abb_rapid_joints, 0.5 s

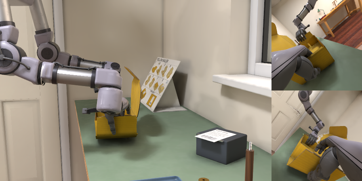R joints 0 9 82 78 -80 -96, 381 -123 885, 9 51 -86, 10 85 52, 66, tips 14 2 124, 24 83 125, 5 83 125, -14 83 122, -36 83 109. L joints 4 4 74 56 -83 -100, 367 146 824, 1 -24 -97, 0 97 -24, 3, tips 15 -42 122, 22 -60 125, 5 -60 125, -12 -61 122, -31 -63 110. Torso joints 725. Base. Camera 366 -1242 1180, 8 98 -16, 100 -9 -1
T_ROB_R: MoveAbsJ [0.4,9.2,81.7,78.2,-80.4,-96.2], vmax, fine, tool0;
T_ROB_R: g_MoveTo 65.6;
T_ROB_R: Set_thumb [13.7,2.2,123.8];
T_ROB_R: Set_index [23.7,82.5,125.5];
T_ROB_R: Set_middle [5.0,83.1,125.1];
T_ROB_R: Set_ring [-14.0,83.3,121.8];
T_ROB_R: Set_little [-35.7,83.2,109.1];
T_ROB_L: MoveAbsJ [4.2,4.2,74.0,55.9,-83.5,-100.3], vmax, fine, tool0;
T_ROB_L: g_MoveTo 2.9;
T_ROB_L: Set_thumb [14.6,-42.2,121.5];
T_ROB_L: Set_index [21.6,-60.0,125.1];
T_ROB_L: Set_middle [5.0,-60.4,124.9];
T_ROB_L: Set_ring [-12.0,-60.9,121.9];
T_ROB_L: Set_little [-31.3,-62.7,109.5];
Set_torso [725.2];
Set_base [0.0,0.0,0.0];

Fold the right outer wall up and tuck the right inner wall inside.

T_ROB_R: MoveAbsJ [-2.6,-0.9,93.0,61.3,-82.3,-87.3], vmax, fine, tool0;
T_ROB_R: g_MoveTo 48.3;
T_ROB_R: Set_thumb [17.2,19.3,123.9];
T_ROB_R: Set_index [23.7,82.4,125.5];
T_ROB_R: Set_middle [5.0,82.7,125.1];
T_ROB_R: Set_ring [-14.3,83.1,121.8];
T_ROB_R: Set_little [-35.9,83.7,109.3];
T_ROB_L: MoveAbsJ [4.2,3.8,73.3,55.7,-83.1,-100.6], vmax, fine, tool0;
T_ROB_L: g_MoveTo 0.0;
T_ROB_L: Set_thumb [20.0,-72.4,104.1];
T_ROB_L: Set_index [19.6,-40.1,116.7];
T_ROB_L: Set_middle [5.0,-52.4,121.7];
T_ROB_L: Set_ring [-12.0,-56.7,121.0];
T_ROB_L: Set_little [-31.3,-60.5,109.2];
Set_base [0.0,-0.1,0.0];
